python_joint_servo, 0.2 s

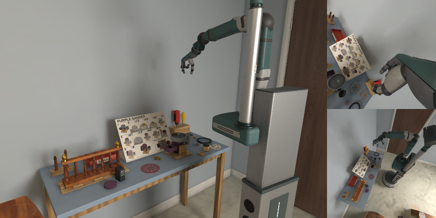R joints -13 -8 112 37 -18, 508 111 594, 11 -17 -98, 88 47 2, 24, tips 15 19 124, 15 74 126, 6 44 74. Torso joints 819. Base. Camera -699 892 684, 87 -43 -23, -45 -90 0
arm.servo_j([-0.234, -0.147, 1.947, 0.653, -0.322])
arm.gripper.move(0.024)
arm.move_thumb(0.015, 0.019, 0.124)
arm.move_index(0.015, 0.074, 0.126)
arm.move_middle(0.006, 0.044, 0.074)
torso.move(0.819)
base.move(0.000, 0.000, 0.000)

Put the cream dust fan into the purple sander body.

arm.servo_j([-0.136, -0.113, 2.055, 0.507, -0.361])
arm.move_thumb(0.015, 0.020, 0.125)
arm.move_index(0.015, 0.075, 0.125)
